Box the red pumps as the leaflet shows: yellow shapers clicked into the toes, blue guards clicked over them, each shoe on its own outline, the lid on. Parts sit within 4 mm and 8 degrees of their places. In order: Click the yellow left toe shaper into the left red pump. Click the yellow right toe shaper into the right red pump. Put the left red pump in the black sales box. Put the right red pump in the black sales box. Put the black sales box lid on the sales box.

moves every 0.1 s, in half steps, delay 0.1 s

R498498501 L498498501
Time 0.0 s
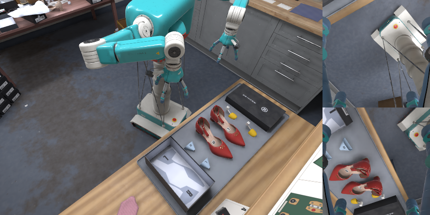C553 R510646385499600501551500586126t500427623i572500623m500572623r428500623e440606393 L584659465501600500449500414126t500573623i573500623m500427623r427500623e605610534

hold
R500496502 L500496500
L500496500
Re502510499 Le500504500
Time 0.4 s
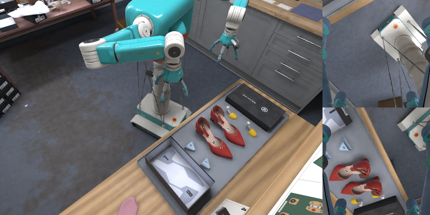C553 R511646386499600501551500586126t500427623i572500623m500572623r428500623e440606393 L585659465500600500449500414126t500573623i573500623m500427623r427500623e605610534

Re502516499 Le500508500
Re502518499 Le500508500
R498496500e502516499 Le498506500
Re505518497 Le498508500
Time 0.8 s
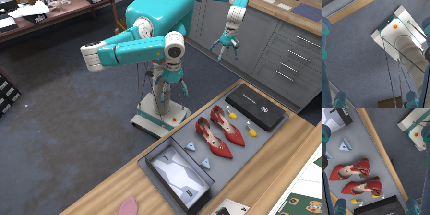C553 R511646385500600501551499586126t500427623i572500623m500572623r428500623e440609392 L584659465501600500449500414126t500573623i573500623m500427623r427500623e605612534

Re505522497 Le498510500
Re507524496 Le498510500
Re507526496 Le498512500
R498496501e507528496 Le498512500
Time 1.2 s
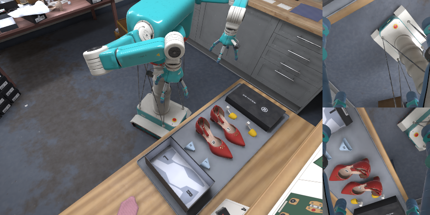C553 R511646385500600501551500586126t500427623i572500623m500572623r428500623e442614391 L584659464500600500449500414126t500573623i573500623m500427623r427500623e604614533

Re510530494 Le498512500
Re510530494 Le498512500
Re512530493 Le498512500
Re512530493 Le498514500
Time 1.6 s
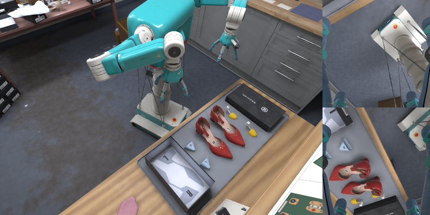C553 R510646385499600501551500586126t500427623i572500623m500572623r428500623e444621390 L584659465500600500449500414126t500573623i573500623m500427623r427500623e604616533

Re512528495 Le496514499
Re509522498 Le496514499
Re506512501 Le496512499
Re501504504 Le496512499
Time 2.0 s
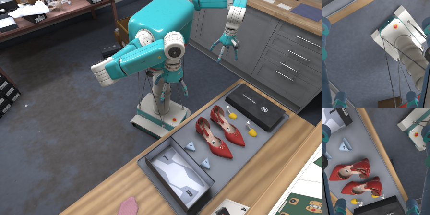C553 R511646385499600501551500586126t500427623i572500623m500572623r428500623e446625390 L584659465500600500449500414126t500573623i573500623m500427623r427500623e603619533

R498498501e499502506 Le499512498
Re499502506 Le499512498
Re500500506 Le497512497
R500498502e500502506 Le496510499
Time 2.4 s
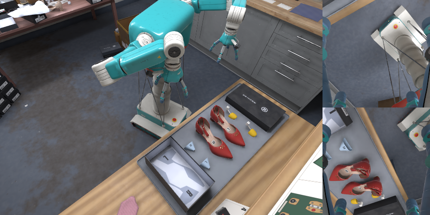C553 R510646385499600501551500586126t500427623i572500623m500572623r428500623e446626391 L584659465500600500449500414126t500573623i573500623m500427623r427500623e602622533

hold
R498498501e499502504 Le498508500
hold
Re499502504 L500500502e499508498
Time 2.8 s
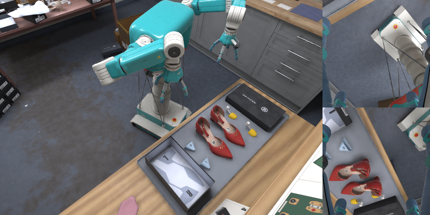C553 R510646385499600501551500586126t500427623i572500623m500572623r428500623e447626392 L584659465500600500449500414126t500573623i573500623m500427623r427500623e602623532

hold
hold
hold
hold
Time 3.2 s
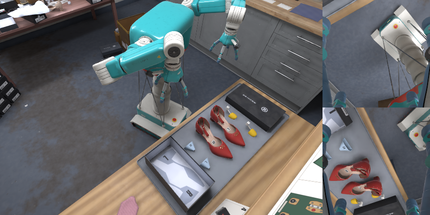C553 R510646385499600501551500586126t500427623i572500623m500572623r428500623e447626392 L584659465500600500449500414126t500573623i573500623m500427623r427500623e602624532

hold
B500500498
B499500492
B498500483
B497500473
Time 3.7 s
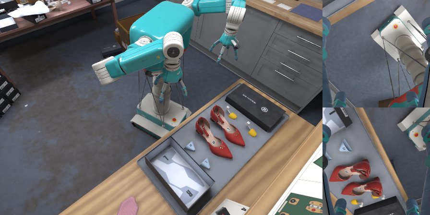C553 R508646386499600501553500585126t500427623i572500623m500572623r428500623e444626394 L583659463500600500447500415126t500573623i573500623m500427623r427500623e602624531

L494498500 B496499466
R496498501 B496498459
B495497451
B494496444
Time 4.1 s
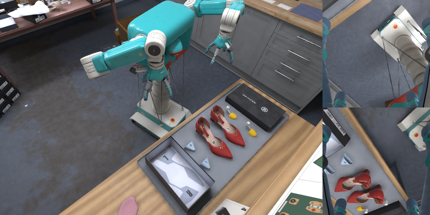C553 R490646388499600501562500578126t500427623i572500623m500572623r428500623e428626403 L574659456500600500438500422126t500573623i573500623m500427623r427500623e601624521

R498498501 B493494438
L498496500 B492492431
B492490424
B491489417
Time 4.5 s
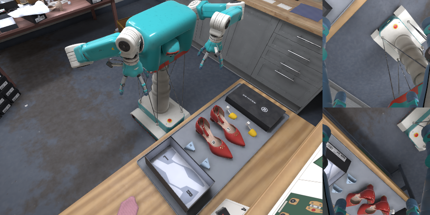C553 R464646395499600501575500566126t500427623i572500623m500572623r428500623e406626421 L559659447500600500425500434126t500573623i573500623m500427623r427500623e597624506

R498498501 B490486414
L500498500 B490484410
B491482404
R498498500 B491479404
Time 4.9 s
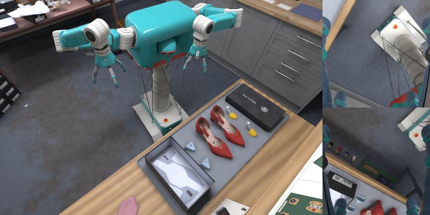C553 R435647410500600501588500548126t500427623i572500623m500572623r428500623e383626448 L539659439500600500412500453126t500573623i573500623m500427623r427500623e588624488

R498496501500502500500 B491477403
B492474403
L500498500500502500500 B493472398
B495470401
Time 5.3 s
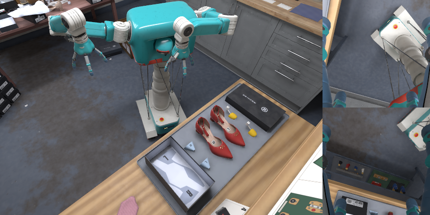C553 R408646432500600501597500526126t500427623i572500623m500572623r428500623e367626481 L517659436500600500403500474126t500573623i573500623m500427623r427500623e576624473

B497468406
R500498500 B498466417
B498464432
B498462440
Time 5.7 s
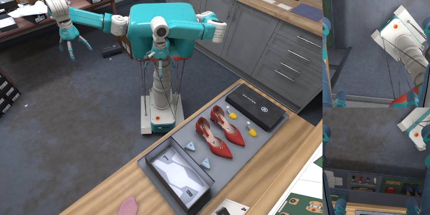C553 R388647456500600501600500503126t500427623i572500623m500572623r428500623e359626514 L494659436500600500400500497126t500573623i573500623m500427623r427500623e560624458

R502496500 B498461445
L500498502 B498459455
L502498500500498500500 B499457460
R500498500 B499456469
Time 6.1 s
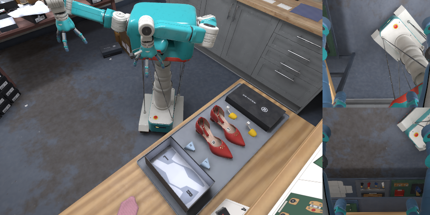C553 R378646475500600501599500488126t500427623i572500623m500572623r428500623e358626535 L480659439500600500401500512126t500573623i573500623m500427623r427500623e549624450

L500498500 B500454487
R503498497500498500500 B500453493
B501453498
B506453502
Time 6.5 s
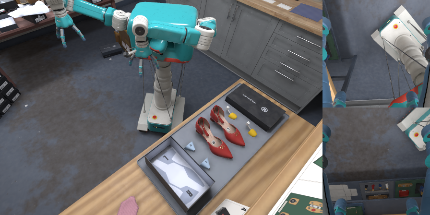C553 R376646478501600501599500485126t500427623i572500623m500572623r428500623e359626540 L477659439500600500401500516126t500573623i573500623m500427623r427500623e546624448

B514452506
R500500494 B522452516
B530453519
B537454520
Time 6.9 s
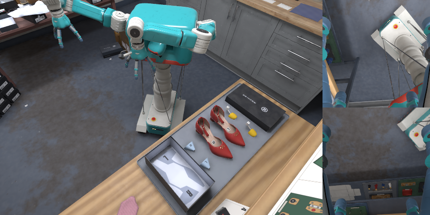C553 R372646472501600501598500482126t500427623i572500623m500572623r428500623e357626534 L472659430500600500402500518126t500573623i573500623m500427623r427500623e542624437

B544455521
L501496502 B550456522
B555457522
B561458522
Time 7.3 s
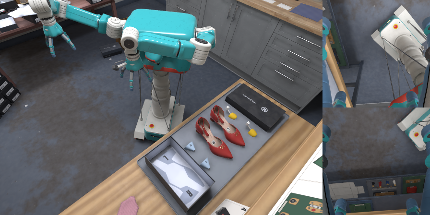C553 R368646451501600501598500482126t500427623i572500623m500572623r428500623e353626513 L468659409500600499402500519126t500573623i573500623m500427623r427500623e538624415

B565459522
B568460521
B569461521
B571462522
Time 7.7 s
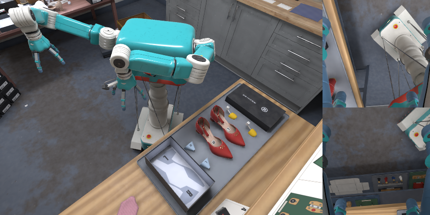C553 R363646422501600501598500481126t500427623i572500623m500572623r428500623e347626485 L462659380500600500402500519126t500573623i573500623m500427623r427500623e532624386

B570463522
L501498502 B568465522
B566466522
B563467522
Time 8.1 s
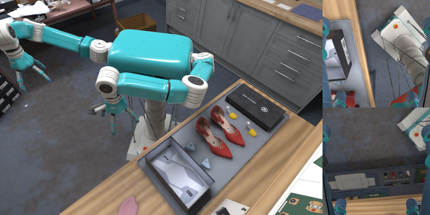C553 R357647393501600501598500481126t500427623i572500623m500572623r428500623e342626456 L457659351500600500402500519126t500573623i573500623m500427623r427500623e526624357

R503496505 B559468522
R502498500 B553468522
B548469523
B540470523
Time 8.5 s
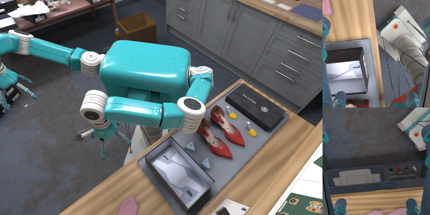C553 R353647371501600501598500481126t500427623i572500623m500572623r428500623e337626434 L452659328500600500402500519126t500573623i573500623m500427623r427500623e522624334

B533470523
B525471523
B517471523
hold
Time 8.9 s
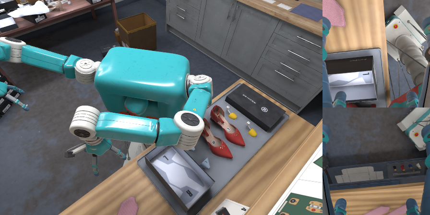C553 R350647360501600501598500481126t500427623i572500623m500572623r428500623e335626423 L450659317500600500402500519126t500573623i573500623m500427623r427500623e519624323

hold
hold
hold
hold
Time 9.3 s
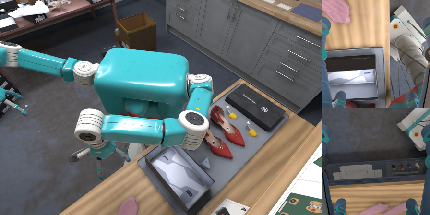C553 R352647355501600501599500485126t500427623i572500623m500572623r428500623e335626416 L453659316500600500401500515126t500573623i573500623m500427623r427500623e523624325

R501496502
hold
hold
B500500500
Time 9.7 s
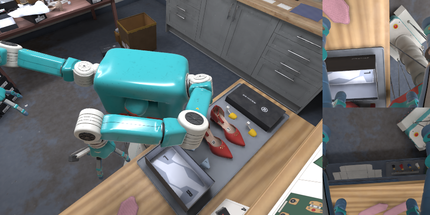C553 R352646355501600501599500485126t500427623i572500623m500572623r428500623e335626417 L453659316500600500401500515126t500573623i573500623m500427623r427500623e523624325

B500500503
B499500509
B498500519
B497501527
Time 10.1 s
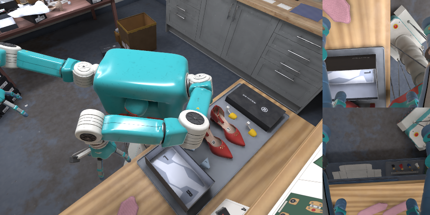C553 R354646351501600501599500488126t500427623i572500623m500572623r428500623e334626413 L456659315500600500401500512126t500573623i573500623m500427623r427500623e525624327

R502498500 B497502533
L502498500 B497503540
R500498498 B496503548
B496505556
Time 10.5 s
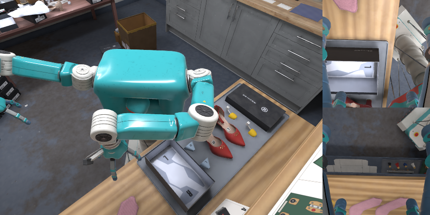C553 R361646339500600501600500499126t500427623i572500623m500572623r428500623e335626397 L467659315500600500400500501126t500573623i573500623m500427623r427500623e535624334

R502496500 B496507561
B495508567
L502498500 B495510573
B495512580
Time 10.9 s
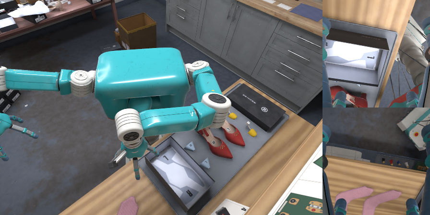C553 R376646321500600501598499518126t500427623i572500623m500572623r428500623e340626373 L485659317500600500402500483126t500573623i573500623m500427623r427500623e547624348

R502498499 B494513584
B493515584
B493518586
B492521587
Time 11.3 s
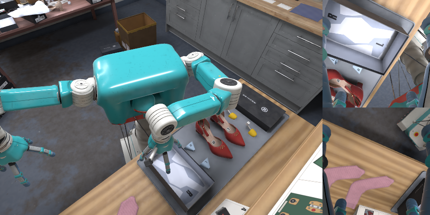C553 R400646301500600501592499540126t500427623i572500623m500572623r428500623e352626343 L506659323501600500408500460126t500573623i573500623m500427623r427500623e560624367

B491523587
R500498502 B491526589
B491529587
L504498499 B491531583
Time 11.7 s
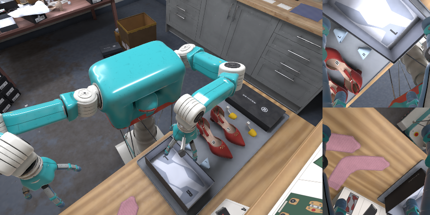C553 R429646287500600501579500561126t500427623i572500623m500572623r428500623e372626316 L526659333500600500420500439126t500573623i573500623m500427623r427500623e568624389

B491534579
B492537573
B493540569
B494542565
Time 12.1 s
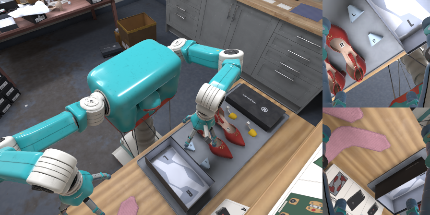C553 R454646280500600501566500575126t500427623i572500623m500572623r428500623e392626298 L541659345500600500434500425126t500573623i573500623m500427623r427500623e570624408

B495544560
L496498501 B496546557
B499547558
B501548555
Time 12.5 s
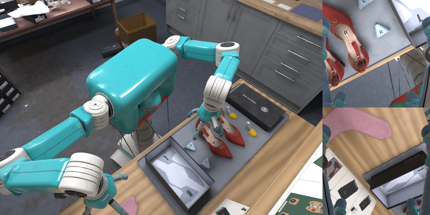C553 R468646279500600501556499583126t500427623i572500623m500572623r428500623e406626290 L546659355501600500444501417126t500573623i573500623m500427623r427500623e569624421

B504548535
R494498499 B505548518
hold
R493496502 L496498499
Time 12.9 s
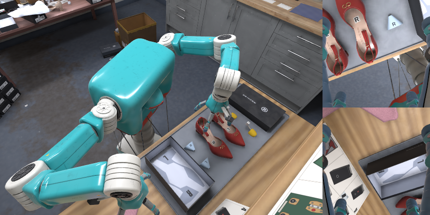C553 R482646279499600501549500587126t500427623i572500623m500572623r428500623e417626284 L554659360500600500451500413126t500573623i573500623m500427623r427500623e569624428

hold
hold
L501498502
hold
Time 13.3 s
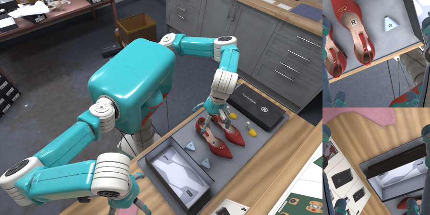C553 R478646280500600501551500586126t500427623i572500623m500572623r428500623e414626286 L552659359500600500449500414126t500573623i573500623m500427623r427500623e569624426

hold
hold
hold
hold
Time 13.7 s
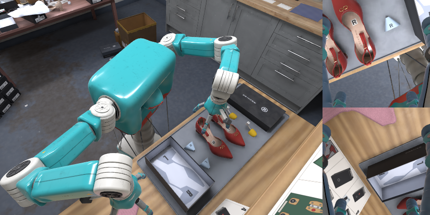C553 R479646279499600501550500586126t500427623i572500623m500572623r428500623e414626285 L552659359500600500449500414126t500573623i573500623m500427623r427500623e569624427

R522508537501504494500t500506500i494500500m500494500r506500500 L518510509500490500500t500494500i494500500m500506500r506500500e509492515 B500500500
R545520574502508490500t500512500i488500500m500488500r512500500 L539524516502480500500t500488500i488500500m500512500r512500500e518494527
R555526593501508488500 L551526526502476500500t500488500i488500500m500512500r512500500
R546524586502512486500t500509499i490500499m500490499r510500499 L544530515502480500500t500490500i489500500m500511500r511500500
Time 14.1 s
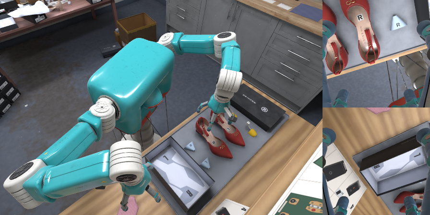C553 R487650293506600501553496585111t500438623i562500624m500562624r438500624e418626284 L559664364500600501461501408111t500562623i562500624m500438624r438500624e571624433

R543526581503512486500t500506500i489500500m500489500r511500500 L543530511502480500500t500494500i489500500m500511500r511500500
R548524587503510486500t500506500i491500500m500491500r509500500 L544528520502476499500t500495500i489500500m500511500r511500500
R558524589503508486500t500506500i495500500m500495500r505500500 L549528525502476499500t500495500i489500500m500511500r511500500
R561526586505506487500t500506500i497500500m500497500r503500500 L550528523502476500500t500494500i489500500m500511500r511500500
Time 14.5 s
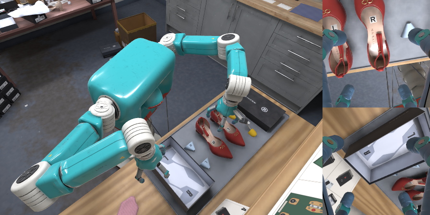C553 R498656311515599502560489579094t500445623i552500623m500552623r448500623e427626282 L569671366500600503476503403092t500555624i550500623m500450623r450500623e576627436

R559524585503508486500t500504500i486500499m500486499r514500499e573496490 L550528521500476500500t500493500i489500500m500511500r511500500
R554522586503508486500t500498500i499500500m500499500r501500500e578494495 L548528523500476500500t500492500i488500500m500512500r512500500
R554522588503508486500t500502500i495500500m500495500r505500500e585496497 L547528525502476500500t500491500i488500500m500512500r512500500
R555524584503508486500t500501500i506500500m500506500r494500500e592496503 L548528521502476499500t500491500i488500500m500512500r512500500
